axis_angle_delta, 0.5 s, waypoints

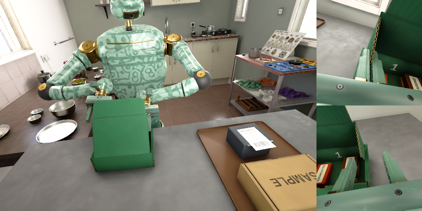R 487 -150 143, 95 -2 -30, 2 -99 13, 48. L 545 69 118, 99 6 -14, 7 -100 5, 2. Base. Camera 1055 114 509, -87 1 -50, 5 100 -7

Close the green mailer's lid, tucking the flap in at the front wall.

right position: 0.7 -2.9 8.1; rotation: -0.65 0.62 0.45 47.2
left position: 0.1 0.0 -0.1; rotation: 0.43 0.46 0.77 0.3; gripper: 0.3
base: 0.0 0.0 0.0
